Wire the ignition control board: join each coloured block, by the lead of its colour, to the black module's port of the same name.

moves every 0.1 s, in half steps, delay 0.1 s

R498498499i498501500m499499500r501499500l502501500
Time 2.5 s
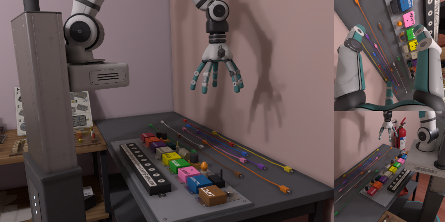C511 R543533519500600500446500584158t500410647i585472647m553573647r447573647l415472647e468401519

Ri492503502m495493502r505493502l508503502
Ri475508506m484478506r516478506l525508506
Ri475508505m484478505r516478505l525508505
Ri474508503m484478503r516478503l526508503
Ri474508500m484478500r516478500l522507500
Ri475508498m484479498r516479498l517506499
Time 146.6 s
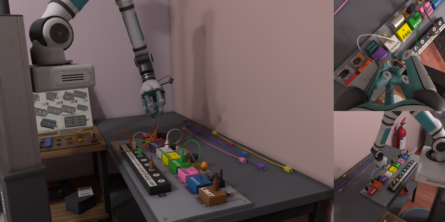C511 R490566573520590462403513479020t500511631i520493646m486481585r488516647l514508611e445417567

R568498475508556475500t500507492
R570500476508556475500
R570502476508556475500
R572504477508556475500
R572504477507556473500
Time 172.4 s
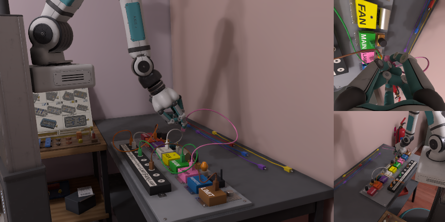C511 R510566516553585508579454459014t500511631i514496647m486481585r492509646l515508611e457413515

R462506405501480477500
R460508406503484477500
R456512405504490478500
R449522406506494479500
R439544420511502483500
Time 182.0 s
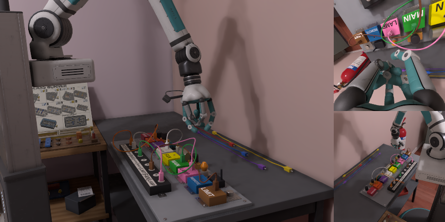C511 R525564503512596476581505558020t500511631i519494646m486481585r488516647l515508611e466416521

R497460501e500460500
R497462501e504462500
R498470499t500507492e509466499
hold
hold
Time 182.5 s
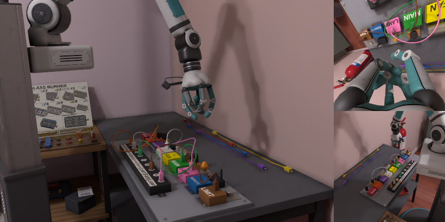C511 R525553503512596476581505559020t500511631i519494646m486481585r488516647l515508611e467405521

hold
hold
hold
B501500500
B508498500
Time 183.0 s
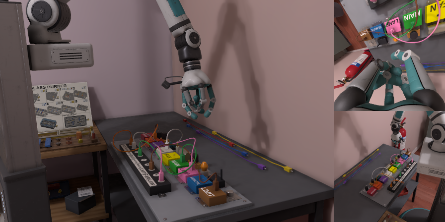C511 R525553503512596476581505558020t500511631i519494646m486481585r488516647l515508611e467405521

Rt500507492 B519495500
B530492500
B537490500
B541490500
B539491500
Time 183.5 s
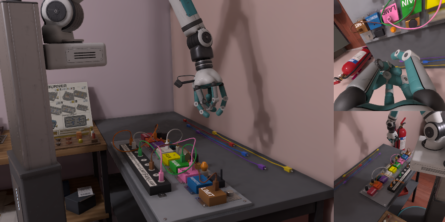C511 R539553507512596476581504559020t500511631i519494647m486481585r488516647l515508611e478405525

Rt500507492 B531492500
B520494500
B508498500
hold
hold
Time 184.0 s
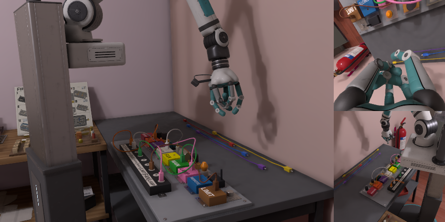C511 R551553511512596476581505558019t500511632i519494646m486481585r488516647l515508611e492404529

hold
hold
hold
Rt500507492
hold
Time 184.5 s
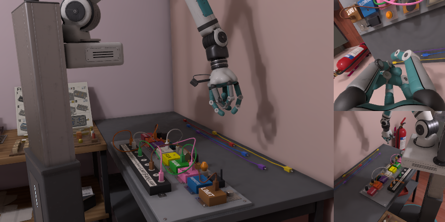C511 R550553511512596476581505558020t500511631i519494646m486481585r488516647l515508611e491405529

hold
R506506507500498500500
R516518513499494502500
R526530521494488504500t500507492
R535540527491480507500
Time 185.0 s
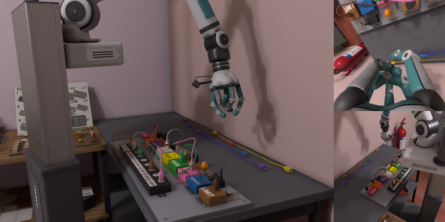C511 R553556513511596476579506561020t500511631i519494646m486481585r488516647l515508611e493407530

R545552538486470509500
R552562542480462513500
R555568546475460514500
R555570546474460511500
R553572545473460509500
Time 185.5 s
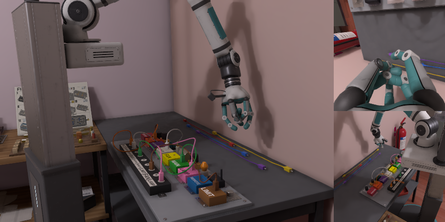C511 R566572524510592462556526579020t500511631i519494646m486481585r488516647l515508611e505425540

R549572539475464507500
R541566527481474503500t500507492
R529558514489486500500
R515544500494494498500
R507530492
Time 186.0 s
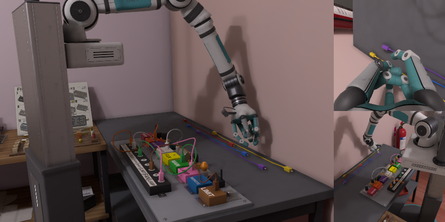C511 R577590531516585450534543584020t500511631i519494647m486481585r488516647l515508611e512450551

R503514493
Rt500507492
hold
hold
R501508487494500498500
R504518474486500497500
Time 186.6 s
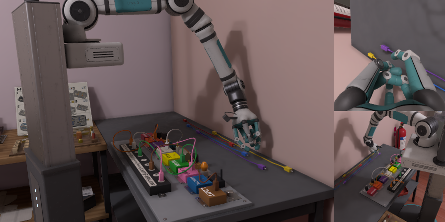C511 R578593530517585450534543584020t500511631i519494647m486481585r488516647l515508611e512454550

R507532460479498494500
R512540455476498490500
R509542462480498492500
R506538474485498494500t500507492
R502526484
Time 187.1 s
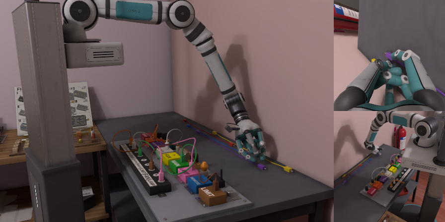C511 R581601520522574437536554576020t500511631i519494647m486481585r488516647l515508611e513469550

R499516491
R500506496
hold
Rt500507492r500501500
Ri501501501r500502501
Ri490505499r507492499
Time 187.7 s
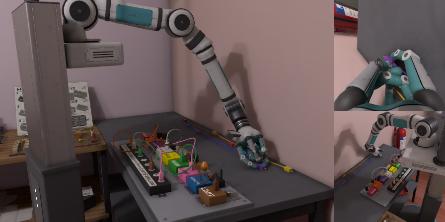C511 R582606518523572434537556574019t500511631i519493646m486481585r488516646l515508611e512475549

Ri485506494r510487494
Ri487505494
Ri491504495
Rr508493495
hold
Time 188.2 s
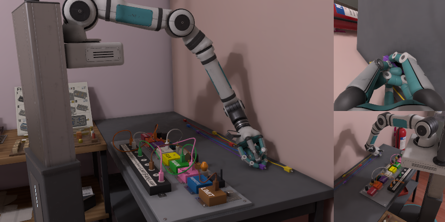C511 R582606518523572434536556574015t500511631i512495646m486481585r491510646l515508611e512475549

Rt500507492
hold
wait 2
R498482499
R494464500499500502500
R478446500500498506500
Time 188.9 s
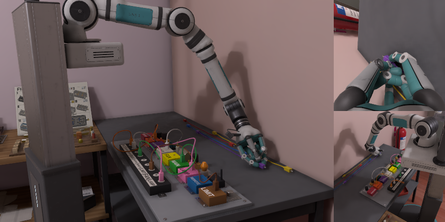C511 R581604518523572434536556574015t500511631i512495646m486481585r491510646l515508611e513474549

R459438501501496509500
R441428502506492511500
R424422502512488513500
R414420500521484513500
R408422500530482510500
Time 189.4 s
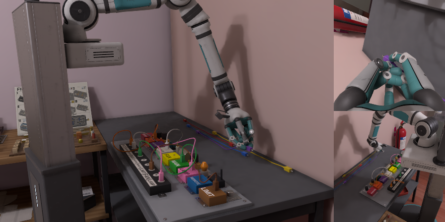C511 R567586519521578441525554580015t500511631i512495646m486481585r491510646l515508611e512449549

R400428501538484509500
R392436500541488510500
R386448500545492512500
R383458501548496510500
R382468500549502511500
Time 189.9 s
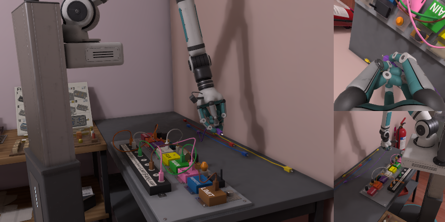C511 R540570520519595475511523597015t500511631i512495646m486481585r491510646l515508611e500415537

R377478500551508514500
R375488500552512514500
R373496501553518517500
R375502500555524518500
R383506501555528518500
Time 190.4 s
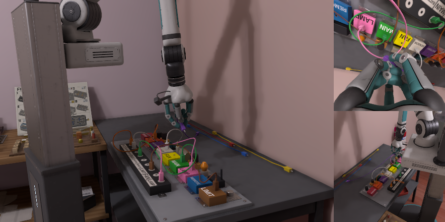C511 R507565521507598519522480595015t500511631i512495646m486481585r491510646l515508611e488403517

R396508501553532517500
R405508501550536516500
R414510500546540514500
R422514501545542512500
R432532503543542511500
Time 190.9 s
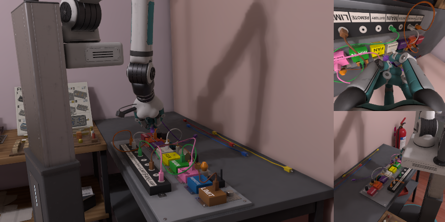C511 R481567523509580559554446565015t500511631i512495646m486481585r491510646l515508611e481413486

R444556501539542509500
R463574500530530506500
R485578500516514502500
R499566504506504502500
R503550503
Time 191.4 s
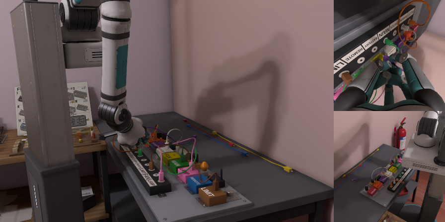C511 R472583523523562575570436531015t500511631i512495646m486481585r491510646l515508611e468443458

R501528503499500502500
hold
hold
hold
hold
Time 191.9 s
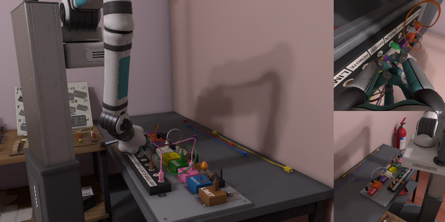C511 R472588523522562575571437531015t500510631i512495646m486481585r491510646l515508611e469450457

hold
R501500503
hold
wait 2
R499504502498500499500
R499508502496500499500
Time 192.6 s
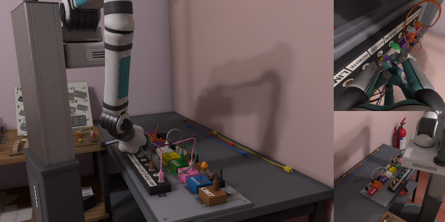C511 R472588523522562575571437531015t500511631i512495646m486481585r491510646l515508611e469450457

R499510502494500498500
R501510503494500498500
R502506505
R506504507
R507504505
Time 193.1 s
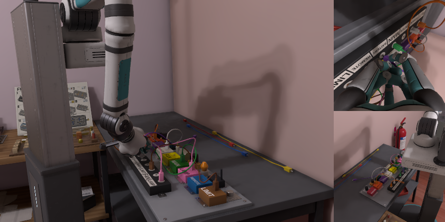C511 R472591524523564573570437533015t500511631i512495646m486481585r491510646l515508611e470452457

R505506504
R501506503
R499506502493500501500
R499506502481500505500
R501506503473500509500
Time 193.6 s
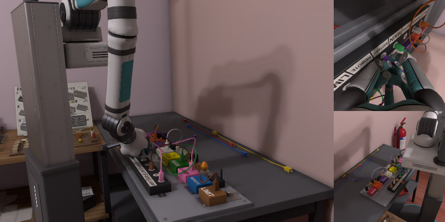C511 R473592524523566572570438535015t500511631i512495646m486481585r492510646l515508611e472452458

R501508503468500511500
R500508504465500512500
R500508504468500511500
R501510503468500511500
R499510502466500510500
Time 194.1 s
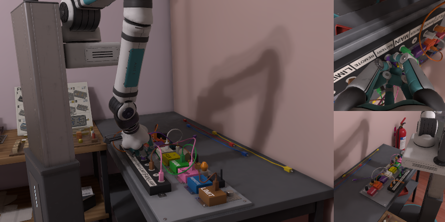C511 R473594524516584551575456549016t500511630i513497646m486481585r493511646l515508611e484444469

R499510502470500510500
R497514503480500507500
R497518501490500504500
R500498500503500499500
hold
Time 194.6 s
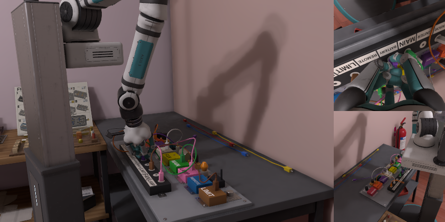C511 R473595523511594533577471557017t500513628i513497646m486482584r493512647l514509610e494441482

hold
hold
hold
hold
R500502504
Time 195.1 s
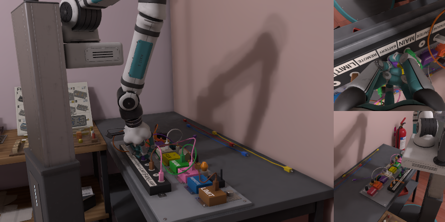C511 R473595523511593535577469556016t500512630i513496647m486481585r492511646l515508611e493441480

R501502509
R500498506
R499496504
hold
hold
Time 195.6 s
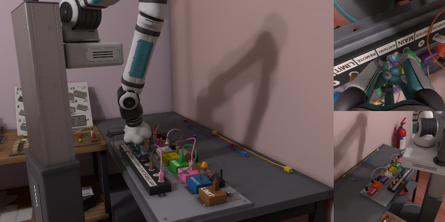C511 R474594524512593535577469556015t500511630i513495647m486481585r492510646l515508611e493440481

Ri507498500r496506500
Ri511497500r494509500
Rr494509500
hold
R499498502i500501500r500501500
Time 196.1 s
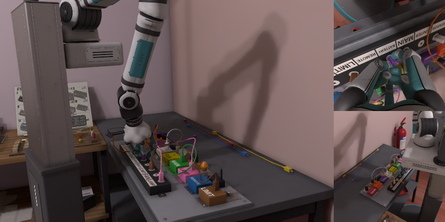C511 R473594524511593535577469556021t500511630i522492646m486481585r487518646l515508611e493440481

Ri497501500r501498500
hold
Ri498501500r501498501
hold
hold
R497486497500504500500t500507492
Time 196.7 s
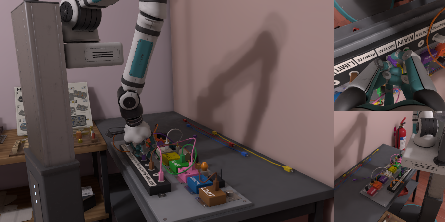C511 R474594524511593535577469556020t500511631i520493646m486481585r488516647l515508611e493440481

R495468491498506499500
R503450486496504494500t500507492
R517436490493496491500
R542436502489476485500
R564444519487456480500
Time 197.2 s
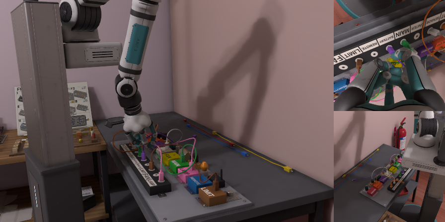C511 R476582522516594532575468558020t500511631i520494646m486481585r488516647l515508611e489429482

R567460531487446480500
R560474539487442480500t500507492
R552484542489442478500
R546488546491442479500
R543490549491442479500
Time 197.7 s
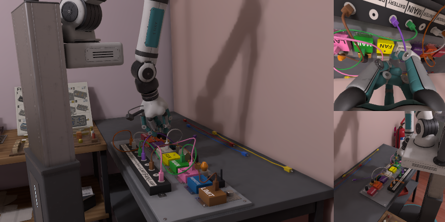C511 R492574531518594529530466589020t500511631i520494646m486481585r488516647l515508611e494415505

R542492551491442479500
R541494553491444479500t500507492
R540494555489444478500
R539494559489442478500t500507492
R541496559492442477500
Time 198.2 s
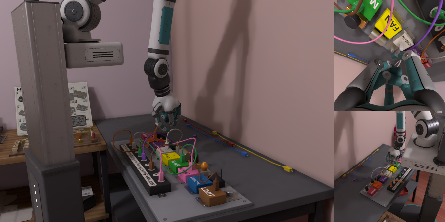C511 R504572545520593531473475593020t500511631i520494646m486481585r488516647l515508611e498413524

R538496561492444477500
R540496561493444475500
R539498563493444475500
R539498565493444475500
R540498568491444473500t500507492
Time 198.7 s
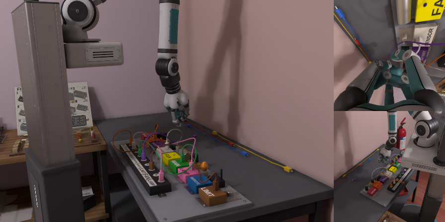C511 R515572563522591535426493567020t500511631i520494646m486481585r488516647l515508611e498413539

R539498569491446473500
R539500569491446473500
R541500570492446471500
R540502572492446471500
R539502576493446469500t500507492
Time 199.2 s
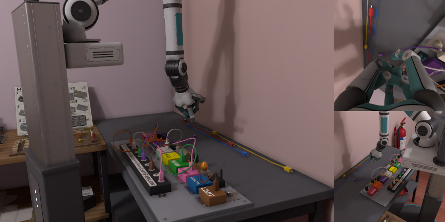C511 R526572582526588540404519521020t500511631i520494646m486481585r488516647l515508611e498416553

R537506579493446469500
R532510582492448471500t500507492
R507526580493450475500
R480542572492456482500
R464552548492468493500
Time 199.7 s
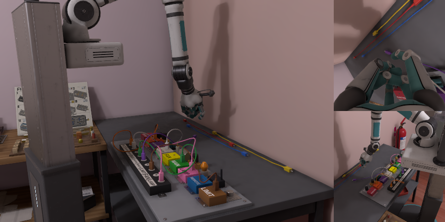C511 R532577604527585546413542473019t500510632i520494646m486481585r488516647l515508611e498423565

R460552525496482500500
R474546511499492504500
R491536507t500507492
R500518504
hold
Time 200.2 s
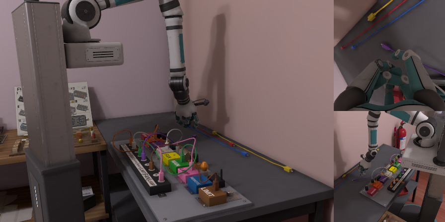C511 R526589611521586546418541461020t500511631i520494646m486481585r488516647l515508611e499434574

hold
R499498497
Rt500507492
hold
R500498496t500507492
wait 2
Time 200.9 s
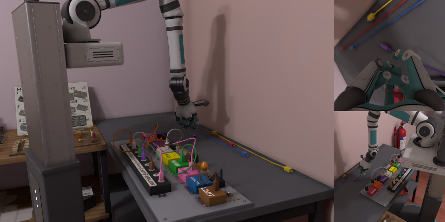C511 R526589611521586546418541461020t500511631i520494646m486481585r488516647l515508611e499435574

R499498497
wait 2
R504512510506500496500t500507492
R512526524514500493500
R516544536522500489500
R519552544527500487500
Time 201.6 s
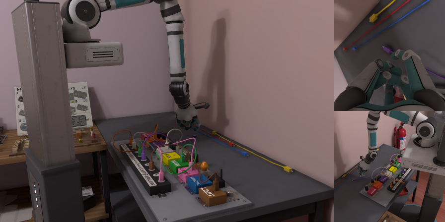C511 R528593615524582552419547464020t500511631i520494646m486481585r488516647l515508611e500439575

R517554539523502490500
R512546529516502493500t500507492
R507532516508500497500
R504518506t500507492
R502508501
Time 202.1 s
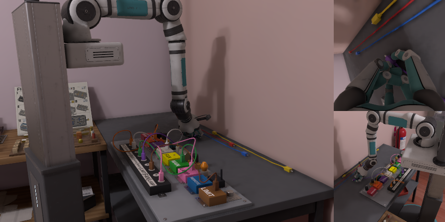C511 R532605623529572563422556472020t500511631i520494646m486481585r488516647l515508611e503458577

hold
Ri500501501r501502500
Ri501501501r502503500
Ri490505499r508494499
Rt500507492i484507493r511487494
Rr510488494
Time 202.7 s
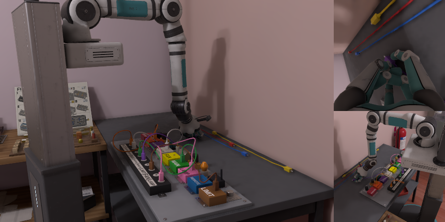C511 R532606624529572563422556472019t500511631i517494647m486481585r489515646l515508611e503460577

Ri489505493r508491494
Rr508493494
hold
hold
hold
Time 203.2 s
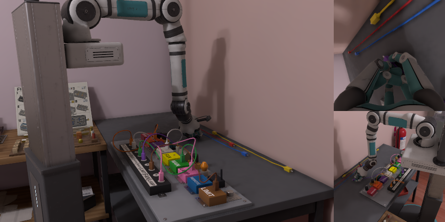C511 R532606624529572563422556472015t500511631i512495645m486481585r491510646l515508611e503460578

hold
hold
R499482497
R497466497
R491446490497500501500
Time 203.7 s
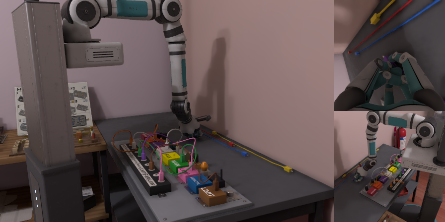C511 R532605623529572563422556472015t500511631i512495645m486481585r491510646l515508611e503459577

R482432480492498503500
R471416469480490507500
R464408462467482508500
R458406460455476506500
R454414458449472503500
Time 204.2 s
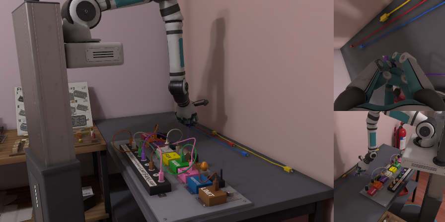C511 R526586618523581554423549459015t500511631i512495645m486481585r491510646l515508611e498435575

R451428455446470500500
R448440451445470497500
R445454448446470496500
R444466445445468491500
R442480447445468491500
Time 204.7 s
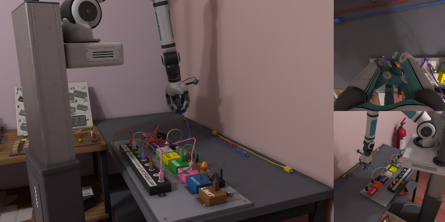C511 R513568604515598515439521424015t500511631i512495645m486481585r491510646l515508611e481410577

R445490448448468490500
R449496449449466488500
R452500453449464486500
R453504455451464487500
R454506458453462488500
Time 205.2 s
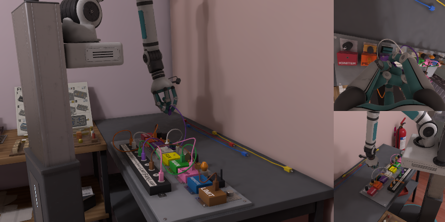C511 R500565590527593475466485407015t500511630i511495645m486481585r491510646l515508611e468408587

R458510460456460487500
R460516460457460485500
R466534467459460484500
R473554476461460484500
R484568485468470487500
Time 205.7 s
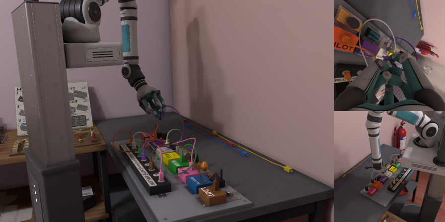C511 R490570580552573455495450414015t500511631i511495645m486481585r491510646l515508611e456422605

R495572491480482492500
R500560496491492496500
R499542497497496501500
R499522497
hold
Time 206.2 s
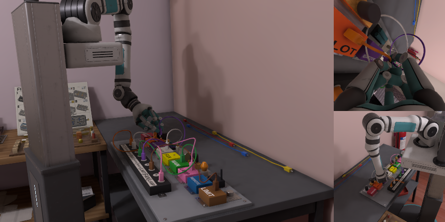C511 R488585578564561453505435424015t500511631i511495645m486481585r491510646l515508611e451446617

hold
hold
R499500497500494500500
R497502497500488500500
R497504497500480500500
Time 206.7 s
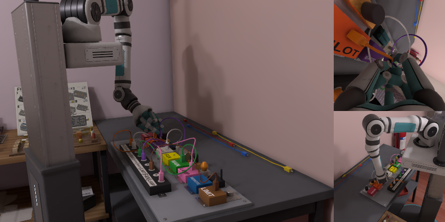C511 R488587578565561454506436424015t500511631i511495645m486481585r491510646l515508611e451447617

R497504497500476500500
R497504497500478500500
R497504497500482500500
R497504497500488500500
R497504497
